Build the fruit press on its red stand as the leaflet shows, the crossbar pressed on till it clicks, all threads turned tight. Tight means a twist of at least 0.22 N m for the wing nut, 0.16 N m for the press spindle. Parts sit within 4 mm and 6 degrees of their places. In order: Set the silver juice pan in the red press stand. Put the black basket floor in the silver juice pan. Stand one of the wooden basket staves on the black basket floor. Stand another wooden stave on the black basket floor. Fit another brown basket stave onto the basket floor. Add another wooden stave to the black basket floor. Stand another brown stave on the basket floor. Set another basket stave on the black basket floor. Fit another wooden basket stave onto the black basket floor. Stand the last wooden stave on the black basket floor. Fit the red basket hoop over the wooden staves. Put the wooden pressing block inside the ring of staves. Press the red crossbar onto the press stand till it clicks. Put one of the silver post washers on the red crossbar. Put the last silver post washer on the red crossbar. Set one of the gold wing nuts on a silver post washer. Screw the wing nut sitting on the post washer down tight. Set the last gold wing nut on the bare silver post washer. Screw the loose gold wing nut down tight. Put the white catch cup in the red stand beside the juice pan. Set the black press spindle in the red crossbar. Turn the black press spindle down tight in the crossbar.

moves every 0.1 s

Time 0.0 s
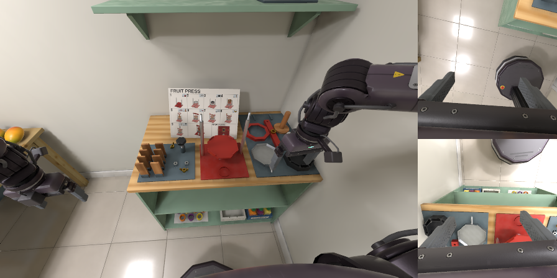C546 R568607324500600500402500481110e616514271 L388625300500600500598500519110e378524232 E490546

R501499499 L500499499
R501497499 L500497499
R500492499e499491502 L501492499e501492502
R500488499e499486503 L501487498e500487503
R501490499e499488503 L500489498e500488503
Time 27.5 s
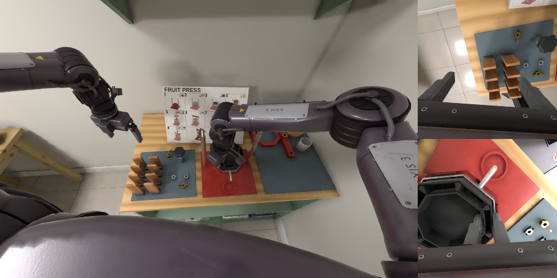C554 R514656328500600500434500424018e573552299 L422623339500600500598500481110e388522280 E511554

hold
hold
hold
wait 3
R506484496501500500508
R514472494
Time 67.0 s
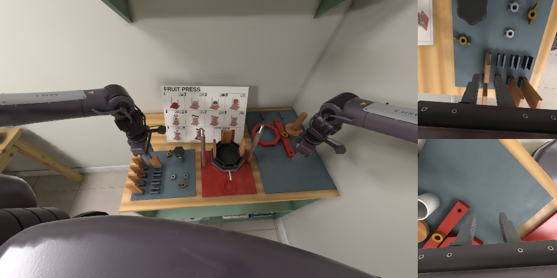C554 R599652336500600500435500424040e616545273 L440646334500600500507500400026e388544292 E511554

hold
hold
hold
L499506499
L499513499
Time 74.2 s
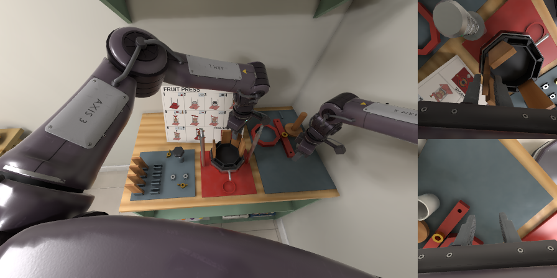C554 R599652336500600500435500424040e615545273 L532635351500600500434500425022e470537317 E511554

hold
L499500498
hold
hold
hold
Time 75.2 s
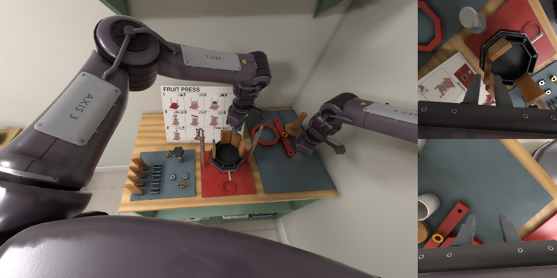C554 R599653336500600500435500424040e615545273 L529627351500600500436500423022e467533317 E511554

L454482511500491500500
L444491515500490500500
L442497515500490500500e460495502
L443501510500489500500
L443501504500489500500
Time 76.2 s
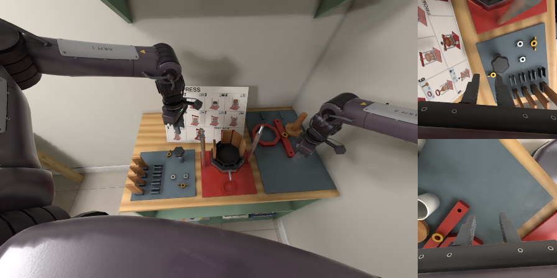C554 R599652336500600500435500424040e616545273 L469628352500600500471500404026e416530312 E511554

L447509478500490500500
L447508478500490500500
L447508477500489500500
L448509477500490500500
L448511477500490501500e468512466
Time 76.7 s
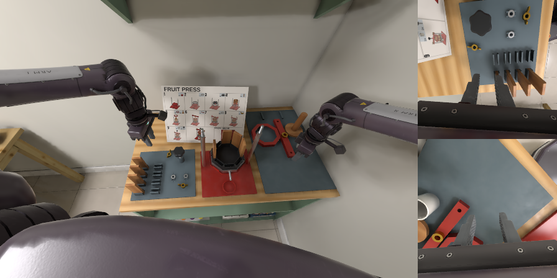C554 R599652336500600500435500424040e616545273 L440633340500600500491500400026e392537294 E511554

L450516478500489501500e472516466
L455521481500490500500e477523468
L467528485499492500500e486523480
L481529491500493501500e495516493
L492518496
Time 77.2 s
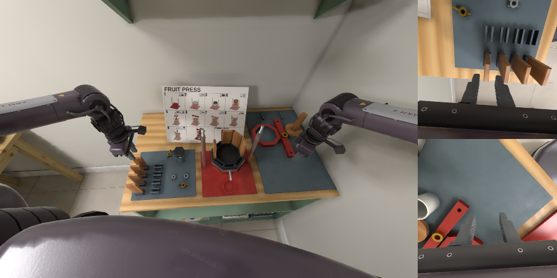C554 R599652337500600500435500424040e617545274 L422646333500600500507500400026e381547279 E511554

L499505499500499500500
hold
hold
hold
hold
L501499499
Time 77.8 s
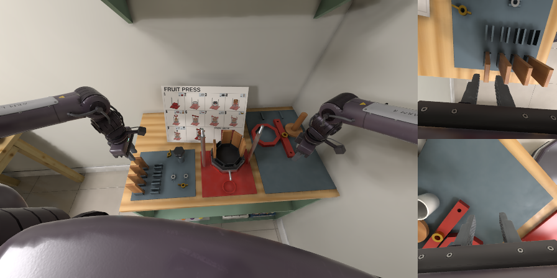C554 R599652336500600500435500424040e616545273 L422647333500600500507500400026e381547279 E511554

L502499499
L502499499
hold
hold
L500506499
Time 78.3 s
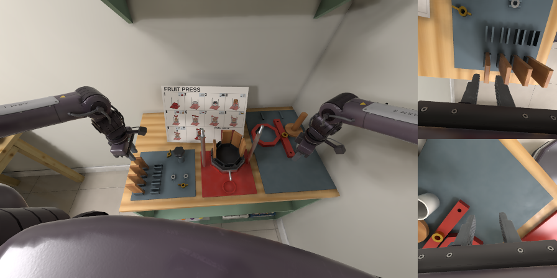C554 R599652336500600500435500424040e616545273 L423647333500600500507500400026e381547280 E511554

L500513499
L501517499e503506508
L501517499
L500514499
L500510499
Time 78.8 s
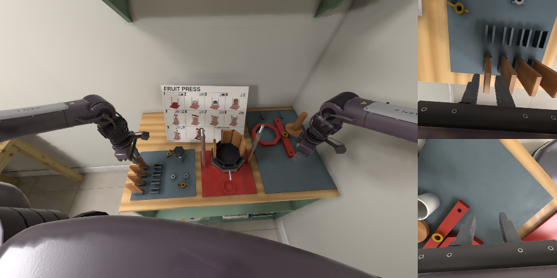C554 R599652336500600500435500424040e616545273 L423655333500600500507500400026e382549282 E511554

hold
hold
L501499499
L501500499501500500474
hold
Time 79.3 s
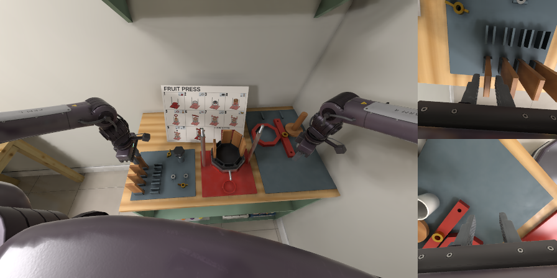C554 R599652336500600500435500424040e616545273 L423656333500600500507500400026e382549283 E511554

hold
hold
hold
hold
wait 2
L500481499500499500500
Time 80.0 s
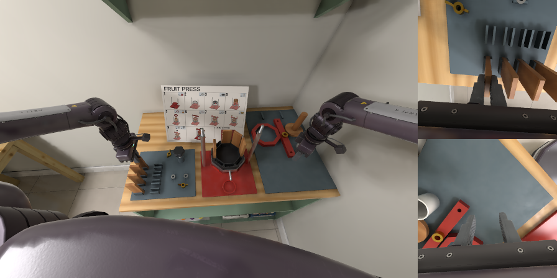C554 R599652336500600500435500424040e616545273 L423655333500600500507500400009e382549282 E511554

L501463500500498500500
L507450502500494500500
L515446506500490500500
L529452513499488500500
L543464521499488501500e526478541
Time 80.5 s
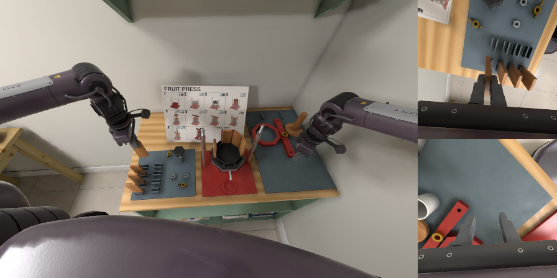C554 R599652337500600500435500424040e617545274 L432630338500600500523500403009e383545283 E511554

L551479526499488501500e536472548
L554490527500488500500e542475546
L555496527501488500500e546484543
L555498526501488500500e549491539
L555499526501488499500
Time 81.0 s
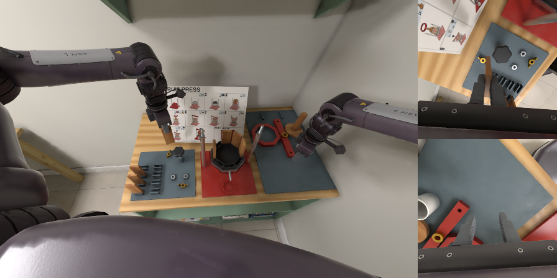C554 R599652336500600500435500424040e616545273 L462627353499600500545500410009e405535306 E511554

L556498526500488499500e556497531
L557498523500489500500e560495526
L558499518501489500500e559499520
L559499506501488500500e553505514
L559498492501488499500e549503509
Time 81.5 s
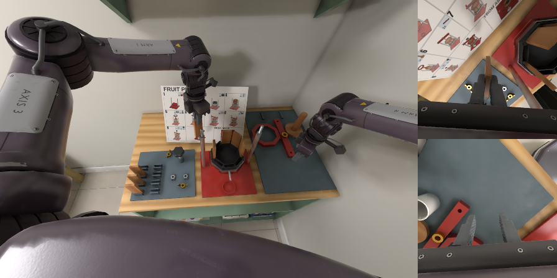C554 R599652336500600500435500424040e616545272 L494626362499600500564500423009e434534318 E511554

L554498476500488499500e541498504
L547498465500489500500e533500502
L541499460501491500500e528498500
L532500463500494499500e523494498
L511499483
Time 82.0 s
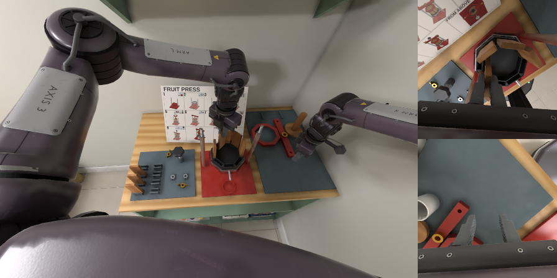C554 R599652336500600500435500424040e615545273 L517626345500600500575500434009e451531320 E511554

L491499503
L484499512
L486500510
L492499504
L497499500
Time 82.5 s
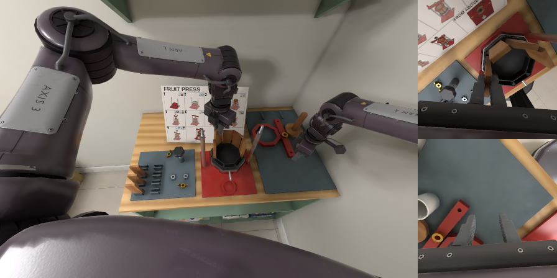C554 R599652336500600500435500424040e616545273 L512626349500600500575499434009e448531319 E511554

hold
hold
hold
hold
hold
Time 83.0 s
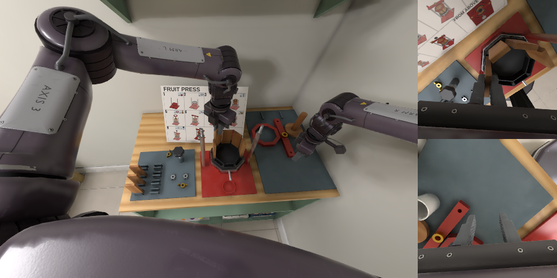C554 R599652336500600500435500424040e616545273 L512626349500600500575500434009e448531319 E511554

L497500499
hold
hold
hold
hold
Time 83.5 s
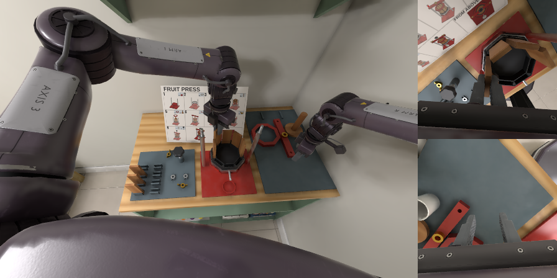C554 R599652336500600500435500424040e616545273 L511626349500600500575500434009e447531319 E511554

hold
L499500499
L499502498
L499506498
L499509498
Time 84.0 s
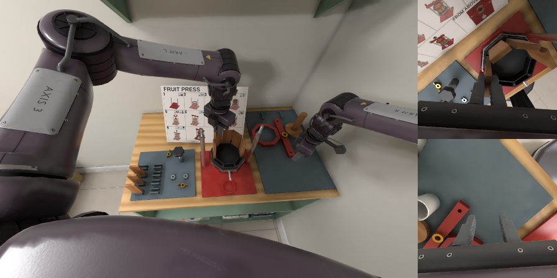C554 R599652336500600500435500424040e616545273 L511628349500600500575500434009e447532320 E511554

L499512499
L498514499
L498513498
L498510498
L498506499
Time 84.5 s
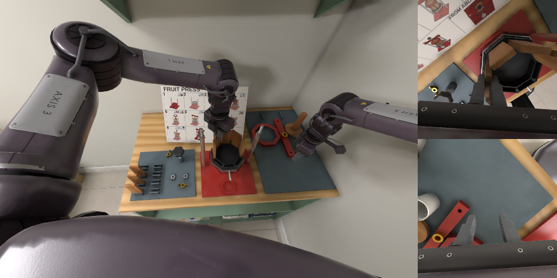C554 R599652336500600500435500424040e616545273 L511635349500600500575500434009e448536320 E511554

hold
hold
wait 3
L499498498500500501500
hold
hold
